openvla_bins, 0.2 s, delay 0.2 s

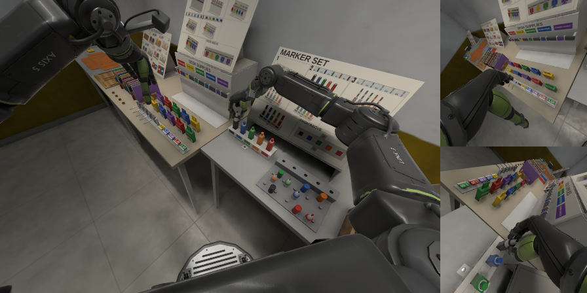R 76 -140 666, 1 66 75, -82 -42 38, 13, tips 14 33 124, 24 60 125, 6 60 125, -9 41 57, -22 41 52. L -211 -171 442, 0 66 75, 22 74 -64, 96, tips 15 12 123, 21 -106 124, 4 -106 125, -13 -107 122, -28 -104 102. Base. Camera 523, 0 -66 -76

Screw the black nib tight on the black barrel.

128 129 128 128 172 178 1 128 128 128 128 128 128 128 128 128 128 128 128 128 128 127 128 128 128 128 128 128 255 128 128 128 128 128 128 128 128 128 128 128 128 128 128 128 128 128 128
